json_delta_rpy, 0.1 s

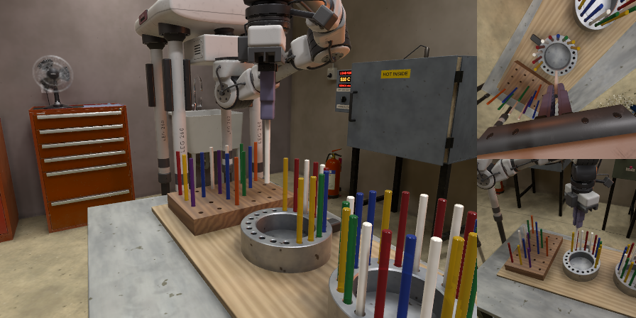R 755 -202 243, -1 0 -100, 79 -62 -1, 7. Base. Camera 1190 -480 289, -86 45 -23, 46 89 -2

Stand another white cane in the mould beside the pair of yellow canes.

{"arm": {"position": {"x": 19.0, "y": -3.7, "z": -9.6}, "rotation": {"roll": 0.0, "pitch": -0.2, "yaw": 0.0}, "grip": 0.00}}
